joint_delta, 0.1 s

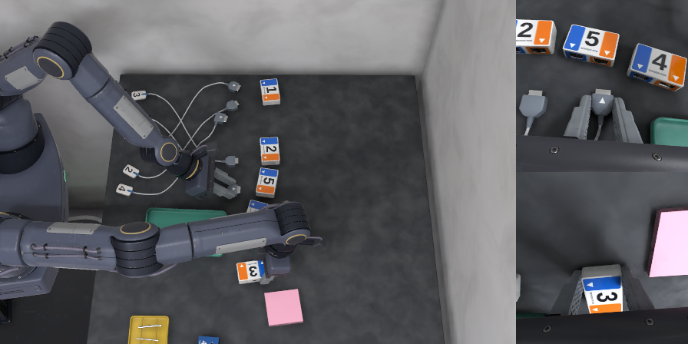R joints 12 72 30 31 132 -97 6, 627 -269 16, -26 0 -97, 0 -100 0, 44. L joints -43 58 -19 97 79 -16 117, 576 -50 18, 66 -11 -74, -16 -99 0, 26. Torso joints 449. Camera 529 -966 1662, 6 50 -86, 99 -14 -1

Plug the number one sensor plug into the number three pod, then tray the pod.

R497490502501501490501490 L491488494501547504454474
